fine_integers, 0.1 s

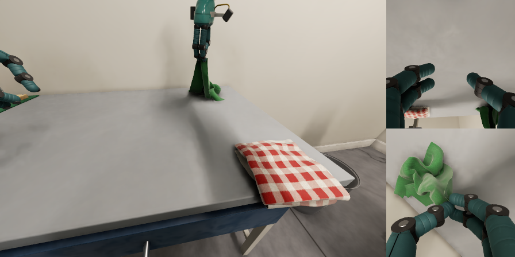R 696 -185 934, 15 -1 -99, -78 61 -13, 0, tips 0 -4 141, 12 6 144, -12 4 144. L 512 249 901, 7 -39 -92, 99 -5 9, 43, tips 0 31 145, 12 -29 146, -12 -30 147. Base. Head -14 34. Camera 188 -21 982, 80 -20 -56, -25 -97 0
69586,-18473,93398,-13213,27040,-1177,0,0,-390,14147,1152,634,14438,-1151,433,14373,51227,24902,90084,20316,19040,-3144,4338,0,3090,14527,1151,-2931,14619,-1151,-2985,14652,0,0,0,-2491,5990

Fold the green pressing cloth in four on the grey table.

70235,-16362,93399,-13647,26731,-1224,0,0,1293,13138,1151,-960,13628,-1152,-957,13664,50589,26410,90084,20049,19289,-3078,4331,0,3073,14526,1152,-2949,14616,-1151,-3004,14650,-80,2,-283,-2478,5987
